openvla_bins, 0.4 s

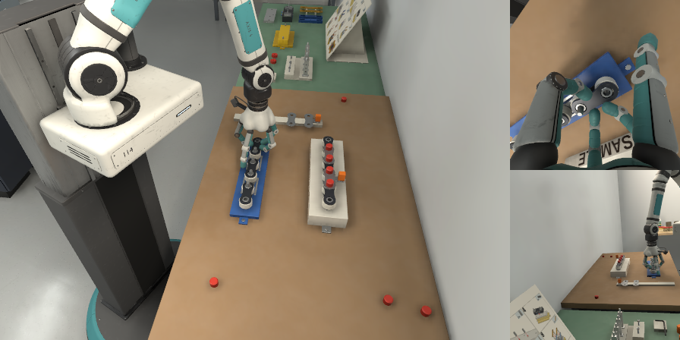R 7 -75 1143, 0 72 69, 99 11 -11, 24, tips 0 -20 132, 95 -31 143, 11 16 132, -12 16 132, -89 -29 145. Base. Camera 1620, 0 -72 -69

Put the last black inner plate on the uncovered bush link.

128 128 127 128 128 128 37 128 125 130 125 129 130 128 132 130 128 130 129 128 128 128 128 128 128
